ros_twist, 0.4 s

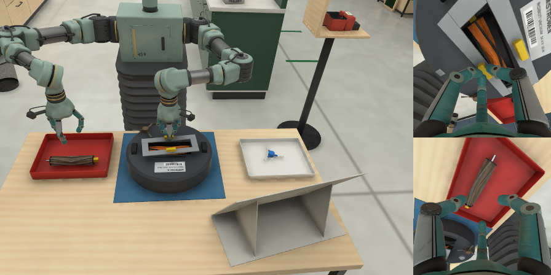R 495 -304 947, 0 0 -100, -100 1 0, 66, tips 0 -41 147, 35 20 147, -35 20 147. L 493 68 925, 1 0 -100, 100 -1 1, 5, tips 0 16 145, 2 -5 145, -7 -5 143. Base. Camera 1431 58 1720, -75 12 -65, 11 99 6

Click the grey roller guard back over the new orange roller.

right_twist: {linear: {x: 0.000, y: 0.000, z: 0.000}, angular: {x: 0.00, y: 0.00, z: 0.00}}
right_gripper: {position: 0.066}
right_thumb: {thumb_x: 0.000, thumb_y: 0.000, thumb_z: 0.000}
right_index: {index_x: 0.000, index_y: 0.000, index_z: 0.000}
right_middle: {middle_x: 0.000, middle_y: 0.000, middle_z: 0.000}
left_twist: {linear: {x: -0.017, y: 0.000, z: -0.012}, angular: {x: 0.00, y: 0.00, z: 0.00}}
left_gripper: {position: 0.030}
left_thumb: {thumb_x: 0.000, thumb_y: 0.000, thumb_z: 0.000}
left_index: {index_x: 0.000, index_y: 0.000, index_z: 0.000}
left_middle: {middle_x: 0.000, middle_y: 0.000, middle_z: 0.000}
cmd_vel: {linear: {x: 0.000, y: 0.000}, angular: {z: 0.000}}
